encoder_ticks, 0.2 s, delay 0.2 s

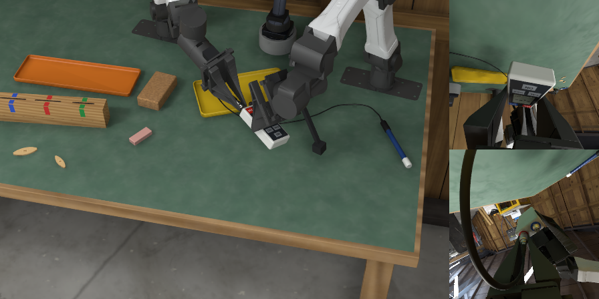R joints 39 7 126 -27 69 6, 396 54 137, 47 84 -25, -83 52 20, 14. L joints 14 19 88 68 44 -106, 417 119 115, -11 -71 -70, 87 -41 27, 55. Camera 1505 527 1250, -63 -29 -72, -39 92 -4
2488,2132,3481,1736,2830,2116,14,2202,2269,3053,2820,2553,838,55

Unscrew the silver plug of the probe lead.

2553,2109,3530,1701,2898,1628,4,2203,2269,3053,2819,2552,838,44
